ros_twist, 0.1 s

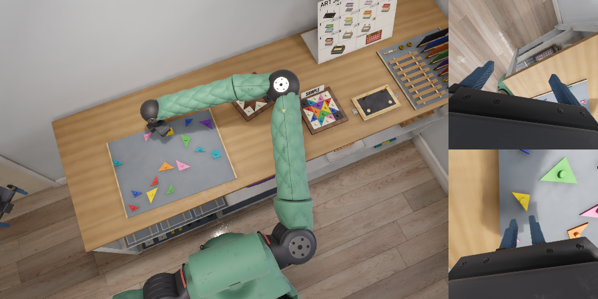R 720 58 858, 0 0 -100, -95 -32 0, 24. L 559 632 1044, 0 0 -100, 74 -67 0, 110. Camera 102 7 2222, 30 -12 -95, -38 -92 -1

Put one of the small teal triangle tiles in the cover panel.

right_twist: {linear: {x: -0.044, y: 0.222, z: 0.002}, angular: {x: -0.07, y: 0.03, z: 0.04}}
right_gripper: {position: 0.024}
left_twist: {linear: {x: -0.001, y: 0.001, z: 0.000}, angular: {x: 0.00, y: 0.00, z: 0.00}}
left_gripper: {position: 0.110}
